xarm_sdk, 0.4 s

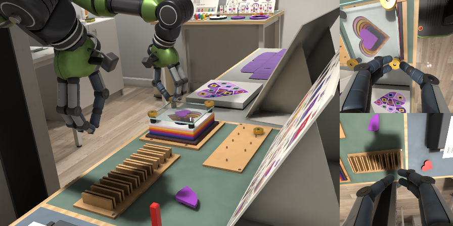R 406 -177 172, 0 0 -100, -1 -100 0, 7, tips 0 -13 145, 12 11 146, -12 11 146. L 339 231 79, 14 -1 -99, -97 18 -14, 15, tips 0 15 144, 12 -17 146, -12 -17 147. Base. Camera 850 -637 414, -48 80 -36, 87 49 -8
right.set_servo_cartesian([406.0, -176.6, 171.7, -179.9, -0.2, -0.5])
right.set_gripper_position(45)
right.move_thumb(0.0, -12.5, 145.4)
right.move_index(11.5, 11.1, 146.2)
right.move_middle(-11.5, 11.2, 146.3)
left.set_servo_cartesian([338.7, 230.5, 78.5, -172.0, 0.6, -100.3])
left.set_gripper_position(98)
left.move_thumb(0.0, 14.9, 143.8)
left.move_index(11.5, -16.8, 146.3)
left.move_middle(-11.5, -16.7, 146.5)
base.move(0.0, 0.0, 0.0)

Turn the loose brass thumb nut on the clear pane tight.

right.set_servo_cartesian([406.6, -176.4, 171.6, -179.9, -0.2, -0.5])
right.move_thumb(0.0, -12.3, 145.1)
right.move_index(11.5, 10.3, 146.2)
right.move_middle(-11.5, 10.5, 146.3)
left.set_servo_cartesian([341.4, 233.6, 80.2, -178.9, -0.1, -161.2])
left.set_gripper_position(2)
left.move_thumb(0.0, 3.0, 139.0)
left.move_index(11.5, -3.4, 141.2)
left.move_middle(-11.5, -4.1, 142.3)
base.move(0.1, 0.1, 0.0)
